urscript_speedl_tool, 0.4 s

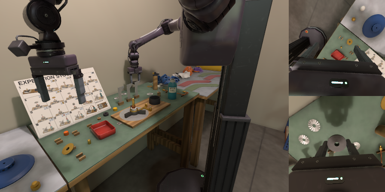R -87 330 1176, -1 100 0, 88 0 47, 57. L -241 153 396, 0 100 0, -98 0 20, 110. Base. Camera 434, -1 36 93, 100 4 0

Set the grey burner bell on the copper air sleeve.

speedl(in_tool([-0.142, -0.119, -0.145, 0.00, 0.00, 0.00]), a=5) # right
rq_move(146) # right
speedl(in_tool([0.000, 0.000, 0.000, 0.00, 0.00, 0.00]), a=5) # left
rq_move(0) # left
set_base([0.000, 0.000, 0.000])
